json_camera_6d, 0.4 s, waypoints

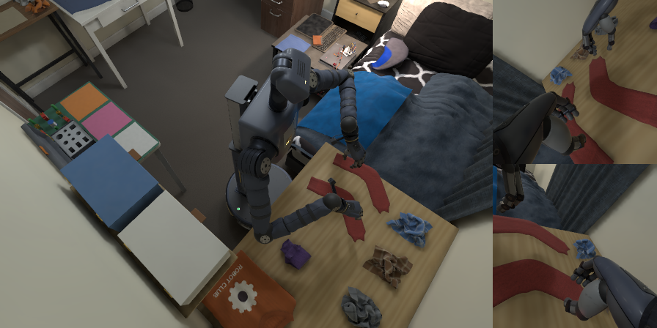R 476 219 1225, 13 44 89, 99 -7 -11, 35, tips 15 22 124, 21 72 125, 4 73 125, -12 73 122, -28 75 109. L 518 -10 1321, 3 44 90, -57 -73 37, 36, tips 15 -22 124, 21 -72 125, 4 -73 125, -13 -73 122, -28 -75 110. Base. Camera 1310, -3 -44 -90
{"right": {"position": [0.476, 0.219, 1.225], "rotation": [-0.013, -0.897, 0.442, 0.991, -0.069, -0.112], "gripper": 0.035, "thumb": [0.015, 0.022, 0.124], "index": [0.021, 0.072, 0.125], "middle": [0.004, 0.073, 0.125], "ring": [-0.012, 0.073, 0.122], "little": [-0.028, 0.075, 0.109]}, "left": {"position": [0.518, -0.010, 1.321], "rotation": [-0.824, 0.518, -0.229, -0.566, -0.734, 0.375], "gripper": 0.036, "thumb": [0.015, -0.022, 0.124], "index": [0.021, -0.072, 0.125], "middle": [0.004, -0.073, 0.125], "ring": [-0.013, -0.073, 0.122], "little": [-0.028, -0.075, 0.110]}, "base": [0.000, 0.000, 0.000]}

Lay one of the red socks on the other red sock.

{"right": {"position": [0.502, 0.240, 1.222], "rotation": [-0.058, -0.895, 0.441, 0.995, -0.088, -0.049], "gripper": 0.036, "thumb": [0.015, 0.022, 0.124], "index": [0.021, 0.072, 0.126], "middle": [0.004, 0.072, 0.125], "ring": [-0.012, 0.073, 0.122], "little": [-0.028, 0.075, 0.109]}, "left": {"position": [0.466, 0.032, 1.321], "rotation": [-0.992, 0.122, -0.029, -0.122, -0.890, 0.439], "gripper": 0.036, "thumb": [0.015, -0.022, 0.124], "index": [0.021, -0.072, 0.125], "middle": [0.004, -0.073, 0.125], "ring": [-0.013, -0.073, 0.122], "little": [-0.028, -0.075, 0.110]}, "base": [0.000, 0.000, 0.000]}
